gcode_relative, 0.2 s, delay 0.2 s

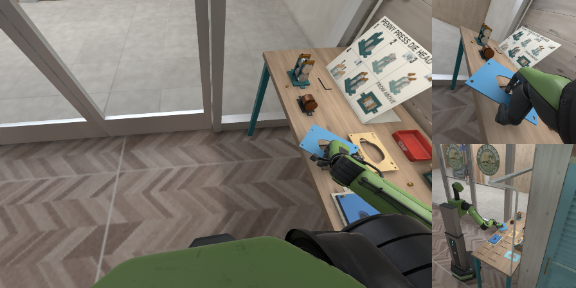R 394 -463 50, 22 -7 -97, 70 -68 20, 16, tips 17 25 107, 17 67 108, 6 44 63, -10 42 56. Base. Head -8 58. Camera 118 -10 677, 53 -7 -85, -14 -99 0

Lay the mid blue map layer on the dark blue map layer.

G91 G1 X0.4 Y3.4 Z1.5 A0.2 B0.9 C7.9 S0.7
